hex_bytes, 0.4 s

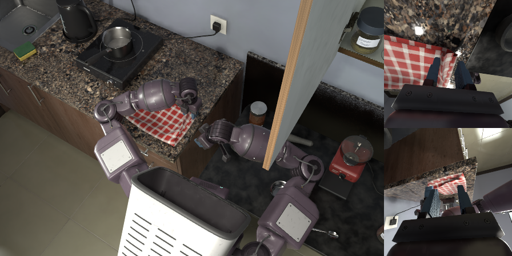R -19 1341 794, -39 85 36, -67 0 -74, 40. L -74 1427 976, -1 100 0, 85 1 -53, 34. Camera 2383, -4 85 53, 100 5 0

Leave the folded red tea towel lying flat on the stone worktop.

80080080080080080093C8007FF7CF800800800859
